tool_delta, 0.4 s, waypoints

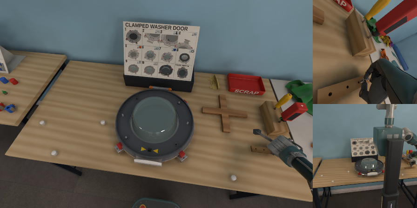R 599 778 251, 20 97 -15, 79 -7 60, 0, tips 17 35 106, 18 56 108, 7 43 70, -10 40 63, -22 39 56. Base. Camera 1604, 0 82 57, 100 0 0

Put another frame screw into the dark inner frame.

R575447391499500494499t500501499i500498499m500500500r500500500l500500500 B500500500
